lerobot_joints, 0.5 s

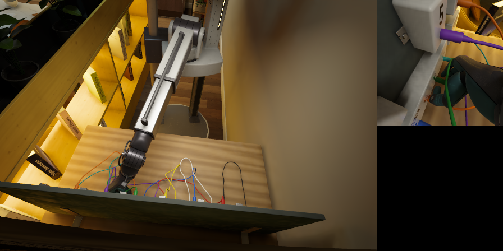R joints 22 78 226 -19 -52 102, 789 -333 49, 54 18 -82, -19 -92 -33, 13, tips 18 25 104, 17 68 105, 6 36 83, -9 31 78, -18 32 69. Torso joints 705. Base. Camera 1011 -161 899, -57 15 -81, 12 99 9
{"j1.pos": 22.4, "j2.pos": 78.4, "j3.pos": 226.1, "j4.pos": -18.9, "j5.pos": -52.1, "j6.pos": 101.9, "grip.pos": 14, "thumb_x.pos": 18.3, "thumb_y.pos": 24.7, "thumb_z.pos": 104.4, "index_x.pos": 17.4, "index_y.pos": 68.5, "index_z.pos": 105.4, "middle_x.pos": 6.0, "middle_y.pos": 36.3, "middle_z.pos": 83.4, "ring_x.pos": -8.9, "ring_y.pos": 31.1, "ring_z.pos": 78.0, "little_x.pos": -18.0, "little_y.pos": 31.9, "little_z.pos": 69.1, "t1.pos": 704.9, "forward.pos": 0.0, "left.pos": 0.0, "turn_left.pos": 0.0}

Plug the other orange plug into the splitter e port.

{"j1.pos": 22.6, "j2.pos": 79.3, "j3.pos": 196.4, "j4.pos": -18.5, "j5.pos": -52.9, "j6.pos": 101.4, "grip.pos": 0, "thumb_x.pos": 18.9, "thumb_y.pos": 46.4, "thumb_z.pos": 96.3, "index_x.pos": 20.9, "index_y.pos": 48.6, "index_z.pos": 94.5, "middle_x.pos": 6.1, "middle_y.pos": 34.2, "middle_z.pos": 80.7, "ring_x.pos": -8.1, "ring_y.pos": 30.3, "ring_z.pos": 74.5, "little_x.pos": -15.9, "little_y.pos": 31.1, "little_z.pos": 65.4, "t1.pos": 705.0, "forward.pos": 0.1, "left.pos": 0.0, "turn_left.pos": 0.0}
